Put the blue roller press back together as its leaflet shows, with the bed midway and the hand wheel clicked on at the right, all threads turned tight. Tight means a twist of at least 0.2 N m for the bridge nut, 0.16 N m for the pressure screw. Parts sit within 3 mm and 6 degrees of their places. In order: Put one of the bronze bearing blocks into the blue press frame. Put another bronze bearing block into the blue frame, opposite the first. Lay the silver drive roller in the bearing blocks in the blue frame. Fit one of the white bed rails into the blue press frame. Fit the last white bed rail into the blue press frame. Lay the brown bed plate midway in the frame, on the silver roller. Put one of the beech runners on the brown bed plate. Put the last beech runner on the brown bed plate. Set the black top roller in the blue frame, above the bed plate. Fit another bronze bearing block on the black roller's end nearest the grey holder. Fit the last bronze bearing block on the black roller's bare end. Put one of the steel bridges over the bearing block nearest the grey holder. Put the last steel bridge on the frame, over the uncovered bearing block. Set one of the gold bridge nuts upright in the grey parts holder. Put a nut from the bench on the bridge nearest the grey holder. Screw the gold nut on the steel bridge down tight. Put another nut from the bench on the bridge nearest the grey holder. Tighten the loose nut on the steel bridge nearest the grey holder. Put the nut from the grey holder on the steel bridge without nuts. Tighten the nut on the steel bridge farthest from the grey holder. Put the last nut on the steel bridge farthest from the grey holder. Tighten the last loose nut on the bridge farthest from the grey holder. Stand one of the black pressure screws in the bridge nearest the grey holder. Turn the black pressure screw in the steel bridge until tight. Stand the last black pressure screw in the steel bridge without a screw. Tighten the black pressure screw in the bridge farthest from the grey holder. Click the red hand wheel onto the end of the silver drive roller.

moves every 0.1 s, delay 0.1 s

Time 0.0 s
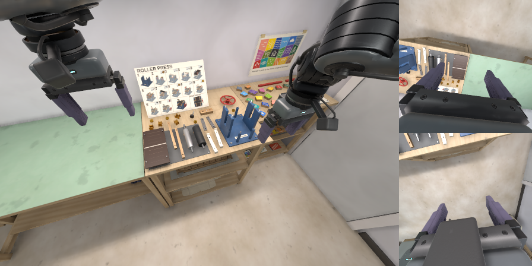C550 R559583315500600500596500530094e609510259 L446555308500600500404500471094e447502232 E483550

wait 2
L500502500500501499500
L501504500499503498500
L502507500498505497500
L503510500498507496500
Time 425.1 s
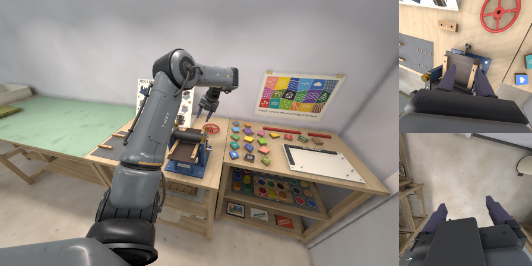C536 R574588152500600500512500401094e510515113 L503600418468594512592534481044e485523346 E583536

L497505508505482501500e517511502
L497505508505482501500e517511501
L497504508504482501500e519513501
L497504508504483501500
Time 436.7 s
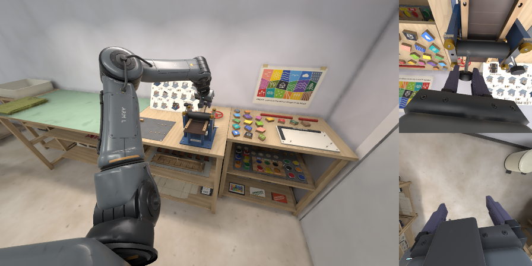C536 R574588152500600500512500401094e510515113 L511589438517581556407494537030e446522347 E583536

L510494504516497493500e484513505
L510494504515497493500e488510504
L510494503515498493500
L511495503516498493500
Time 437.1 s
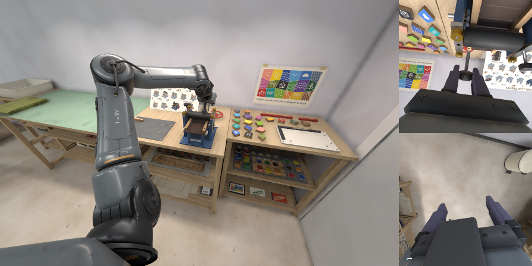C536 R574588152500600500512500401094e510515113 L516586440522563574405495532030e440526349 E583536

L511496503516498493500
L510497503515498493500
L508500502514498494500
L505505502513498495500
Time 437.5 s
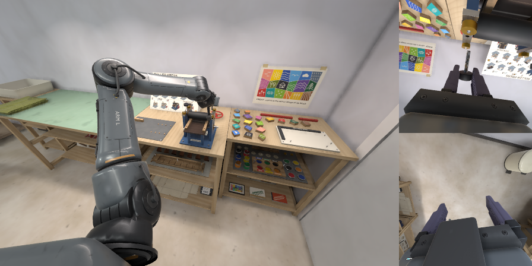C536 R574588152500600500512500401094e510515113 L521584441525541588404498528030e439529350 E583536

L502510501509498496500e506504505
L501514500
L501509500
hold
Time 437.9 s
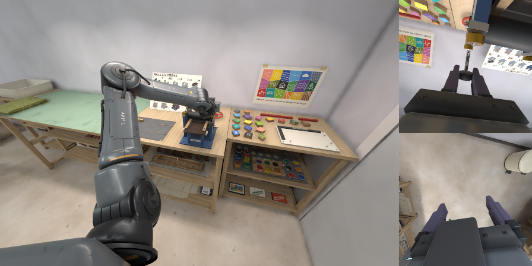C536 R574588152500600500512500401094e510515113 L522588442524528593403500525030e441531353 E583536

L499500500
hold
hold
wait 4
L500505501
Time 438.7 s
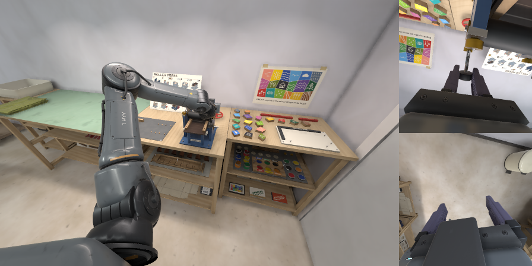C536 R574588152500600500512500401094e510515113 L522589442524528593403500525030e441532353 E583536

L501509501501500500500
L501509500
L500507499
L500504500
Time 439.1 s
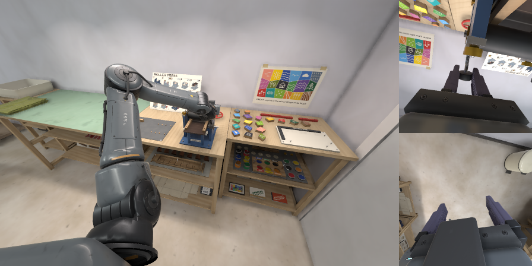C536 R574588152500600500512500401094e510515113 L522592442524527593403500525030e442533354 E583536

hold
hold
L501501501499507500500
L502501501499514500500
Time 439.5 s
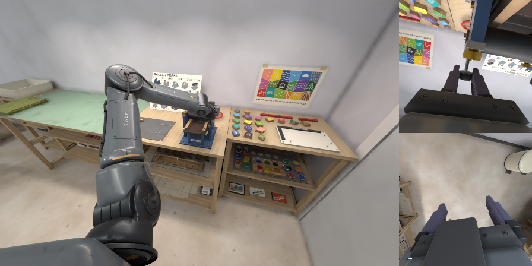C536 R574588152500600500512500401094e510515113 L522593442525527593404500526030e442533354 E583536

L502501501500517500500
L502501501500517500500e493490490
L502501501499517500500
L502501501499517501500
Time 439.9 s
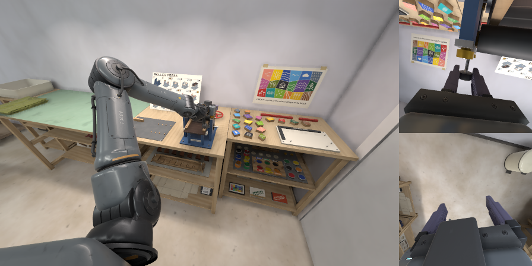C536 R574588152500600500512500401094e510515113 L523593441548527583414500550030e438528349 E583536

L502501501500516501500
L502501501500516500500
L502501500500517500500e498506504
L502500500501516500500
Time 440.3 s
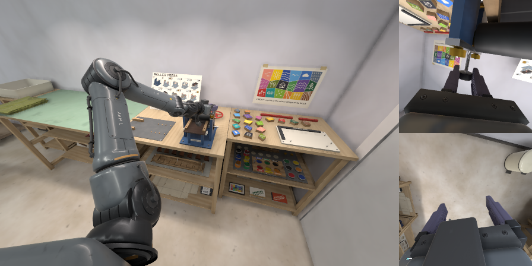C536 R574588152500600500512500401094e510515113 L523593441570528566432500573030e434529349 E583536

L502499500501512500500
L501497501500508501500
L501497501500505500500
hold
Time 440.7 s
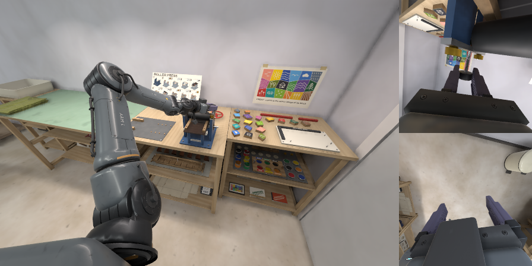C536 R574588152500600500512500401094e510515113 L523593441578529555442500582030e434531350 E583536

L501497501501500500500
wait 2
L501498501
L501499501501500499514
hold
